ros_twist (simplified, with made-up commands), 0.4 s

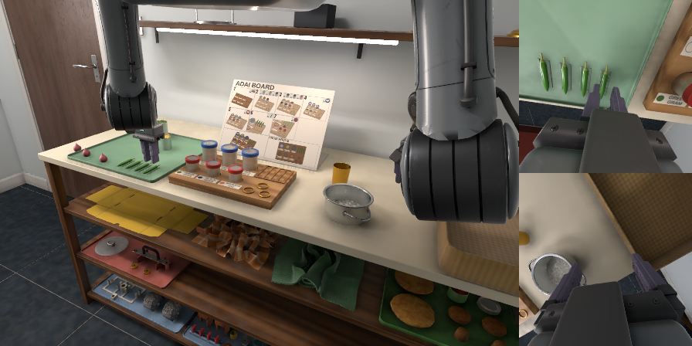R 315 -340 959, 32 -13 -94, -39 -92 0, 94. L 310 482 851, 0 0 -100, 0 -100 0, 22. Base. Camera -441 -271 1289, 82 38 -43, 43 -90 3

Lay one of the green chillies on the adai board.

right_twist: {linear: {x: 0.000, y: 0.000, z: 0.000}, angular: {x: 0.00, y: 0.00, z: 0.00}}
right_gripper: {position: 0.094}
left_twist: {linear: {x: 0.000, y: 0.000, z: 0.000}, angular: {x: 0.00, y: 0.00, z: 0.00}}
left_gripper: {position: 0.022}
cmd_vel: {linear: {x: 0.001, y: 0.003}, angular: {z: 0.000}}
